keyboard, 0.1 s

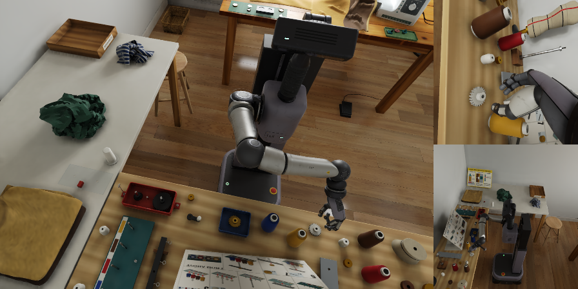R 433 872 269, -30 94 -14, 44 0 -90, 28, tips 13 19 104, 20 60 105, 5 60 106, -8 34 55. Base. Camera 1728, 5 83 55, 100 -6 0

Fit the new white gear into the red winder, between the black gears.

> d1 f1 x1
